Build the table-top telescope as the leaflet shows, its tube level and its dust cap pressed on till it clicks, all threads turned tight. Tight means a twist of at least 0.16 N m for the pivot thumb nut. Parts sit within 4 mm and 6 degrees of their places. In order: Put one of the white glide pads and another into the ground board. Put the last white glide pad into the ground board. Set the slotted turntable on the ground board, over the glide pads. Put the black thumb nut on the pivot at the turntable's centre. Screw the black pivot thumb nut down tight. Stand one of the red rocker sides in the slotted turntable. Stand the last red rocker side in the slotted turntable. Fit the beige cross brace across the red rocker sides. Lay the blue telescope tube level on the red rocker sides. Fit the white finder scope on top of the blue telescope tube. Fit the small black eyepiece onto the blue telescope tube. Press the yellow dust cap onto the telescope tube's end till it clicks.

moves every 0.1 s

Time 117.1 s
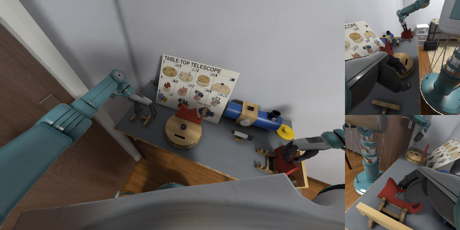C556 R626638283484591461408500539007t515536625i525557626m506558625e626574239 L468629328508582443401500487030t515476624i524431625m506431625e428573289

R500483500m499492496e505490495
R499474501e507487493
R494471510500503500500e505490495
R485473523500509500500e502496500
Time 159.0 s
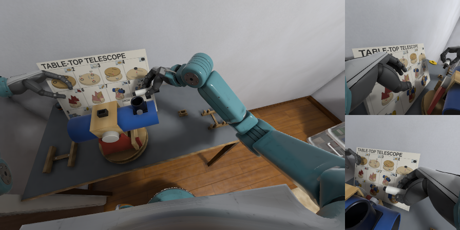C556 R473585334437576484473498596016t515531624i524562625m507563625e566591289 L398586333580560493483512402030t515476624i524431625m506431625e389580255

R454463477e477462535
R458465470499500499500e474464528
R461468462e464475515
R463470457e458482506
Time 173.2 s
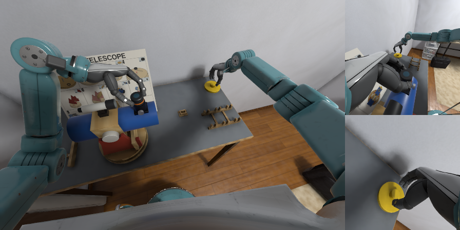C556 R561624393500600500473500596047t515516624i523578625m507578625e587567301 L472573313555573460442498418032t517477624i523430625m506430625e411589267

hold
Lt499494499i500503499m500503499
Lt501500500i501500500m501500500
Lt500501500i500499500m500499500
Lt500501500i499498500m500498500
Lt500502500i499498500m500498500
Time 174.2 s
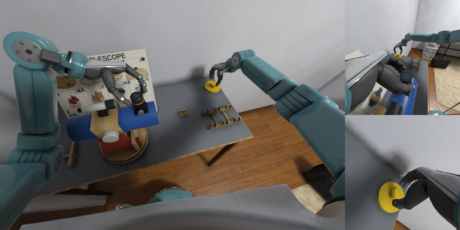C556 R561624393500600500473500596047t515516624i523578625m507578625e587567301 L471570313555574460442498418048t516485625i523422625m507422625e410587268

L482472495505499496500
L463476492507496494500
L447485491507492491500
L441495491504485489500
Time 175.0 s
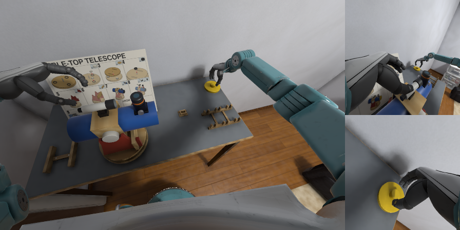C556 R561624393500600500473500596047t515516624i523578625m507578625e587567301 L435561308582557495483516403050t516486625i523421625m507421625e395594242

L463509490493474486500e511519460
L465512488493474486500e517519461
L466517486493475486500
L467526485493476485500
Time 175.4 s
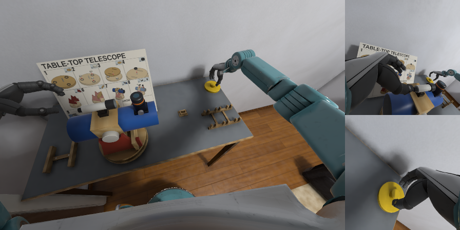C556 R561624393500600500473500596047t515516624i523578625m507578625e587567301 L418566303588538528528503404050t516486625i523421625m507421625e402602224

L468536483493478485500
L472548483493483486500
L478555485494489488500e538511473
L489553489496496492500e525504477
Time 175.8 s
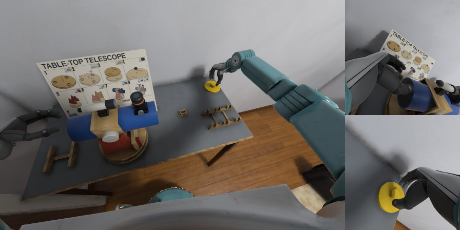C556 R561624393500600500473500596047t515516624i523578625m507578625e587567301 L407587297587523544548487413050t516486625i523421625m507421625e418608209

L500545494497500495500e512499478
L507527499e506498486
L511510502499501499500e503498491
L509502502e499498495
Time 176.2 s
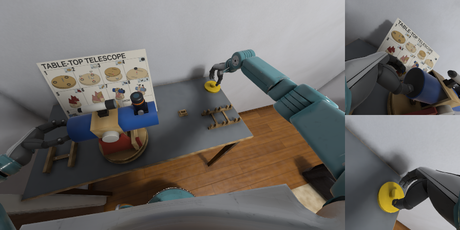C556 R561624393500600500473500596047t515516624i523578625m507578625e587567301 L410597297588521543546483413050t515486625i523421625m507421625e422608202

hold
hold
L500499501
Lt500496500i500503500m500503500
R500503500 Lt500494500i500505500m500505500
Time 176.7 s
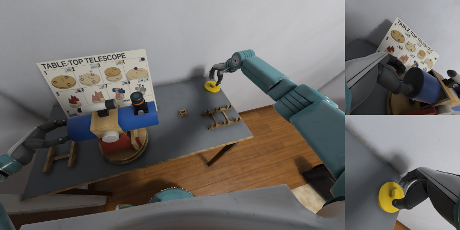C556 R561624393500600500473500596047t515516624i523578625m507578625e587567301 L410596297588521543546483413049t515485625i523421625m507421625e422608202

R500507500 Lt500494500
R500513500 Lt500495500i500505500m500505500
R501517500 Lt500496500i500505500m500505500
R500515500 Lt499496500i500505500m500505500
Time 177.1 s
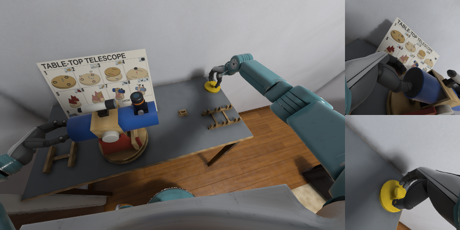C556 R562629393500600500473500596047t515516624i523578625m507578625e585569301 L410596297588521543546483413035t516478625i523428625m507428625e422608202

R499510500 Lt499495500i500505500m500505500
Lt500495500i500505500m500505500
Lt500495500i500505500m500505500
Lt500495500i500505500m500505500
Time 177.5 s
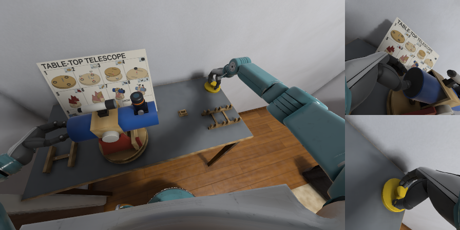C556 R561632393500600500473500596047t515516624i523578625m507578625e583569301 L410596297588521543546483413023t515472625i523435625m507434625e422608202

Lt500495500i500505500m500505500
Lt500495500i500505500m500505500
Lt500495500i500505500m500505500
Lt500495500i500505500m500505500
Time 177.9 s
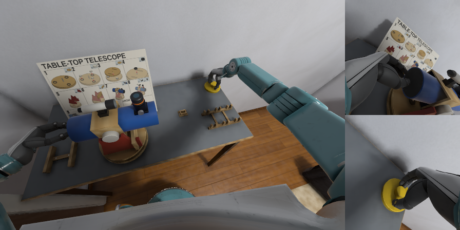C556 R561632393500600500473500596047t515516624i523578625m507578625e583569301 L410596297588521543546483413011t515466625i523441625m507441625e422608202

Lt500496499i500502500m500501500
Rt500503500i500498500m500498500 Li500502500m500502500
Rt500505500i500496500m500496500 Lt500496499i500502499m500502499
Rt500505500i500496500 Lt500493498i500504499m499504499
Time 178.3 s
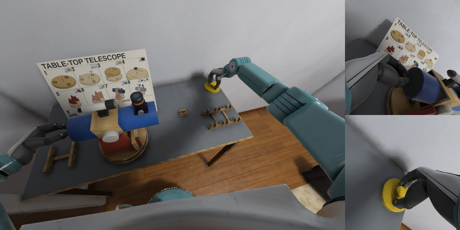C556 R561632393500600500473500596043t515518624i523576625m507576625e583569301 L410596297588521543546483413003t515462624i524444625m507444625e422608202

Rt500505500i500496500m500496500 Lt500501500i500501500m500501500
Rt500504500i500496500m500496500 Lt500498500i500501500m500501500
Rt500504500i500496500m500496500 Lt500503502i500498501m500498501
Rt500504500i500496501m500496501 Lt500502501
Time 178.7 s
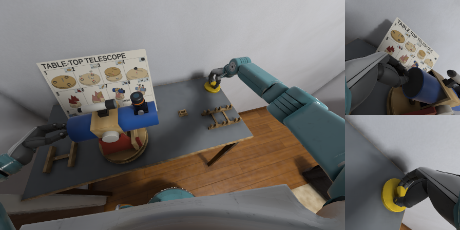C556 R561632393500600500473500596032t515523624i523571625m507571625e583569301 L410596297588521543546483413000t515460624i524445625m506445625e422608202

Rt500504500i500496501m500496501 Li500499500
R500501500t500504500i500495500m500501500
Rt500499500i500493500
Rt500509498i500494498m499494498
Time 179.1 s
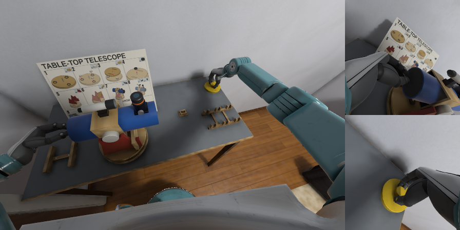C556 R561631393500600500473500596028t515525625i524567626m507570625e583569301 L410596297588521543546483413003t515462624i524445625m506444625e422608202

Rt501519494i499490497m499489497
R500500500t502524492i498489496m499488496
R500494500t502519495i499491498m500492498
R499486500500500501500t502518495
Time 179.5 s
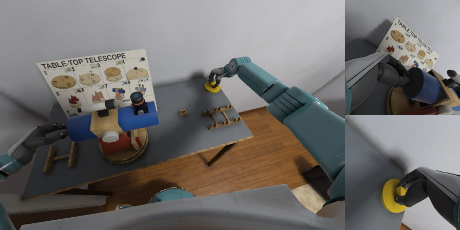C556 R561631393500600500473500596024t515527624i524566626m506567625e584569301 L410596297588521543546483413003t515462624i524445625m506444625e422608202

R491475500499499508500i499491497
R481468498498498517500
R470469493497497524500e509497498
R465475488496496528500t502519494i498490497m500491496
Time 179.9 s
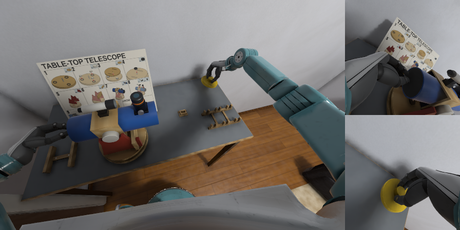C556 R555620392483598498472497596024t515527624i524566625m506567625e587567300 L410596297588521543546483413003t515462624i524445625m506444625e422608202

R464481482496496529500t502522493i498489497m500490496
R466485478496496529500t503524492i498488497m499489496
R469487475496496530500t503525491i498487496m499488496
R471489473496496530500
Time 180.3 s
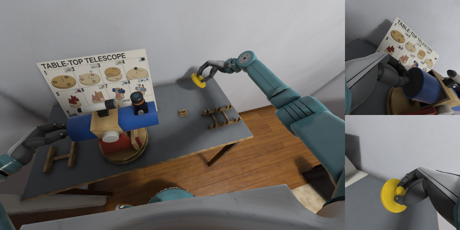C556 R536611382439579489469489594024t515528624i524566625m506567625e590575295 L410596297588521543546483413003t515462624i524445625m506444625e422608202

R473491470496496529500
R474492467496496529500
R475494465496496530500
R475494463496496530500
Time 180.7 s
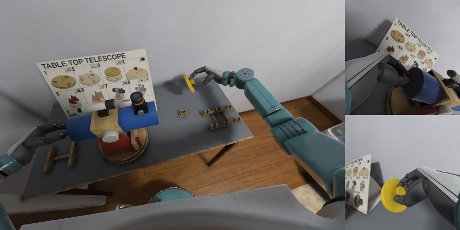C556 R524606368413545481470481593024t515528624i524566625m506567625e589587285 L410596297588521543546483413003t515462624i524445625m506444625e422608202

R474494459496496529500
R474494455496496528500
R473493450497497523500e490528460
R472492447498498515500
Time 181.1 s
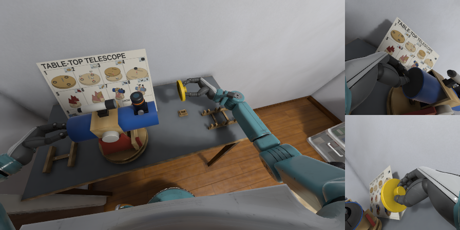C556 R513601348403507475474474593024t515528624i524566625m506567625e584601269 L410596297588521543546483413003t515462624i524445625m506444625e422608202

R471491445498498508500
R472491445499499503500
R473492451
R475494460
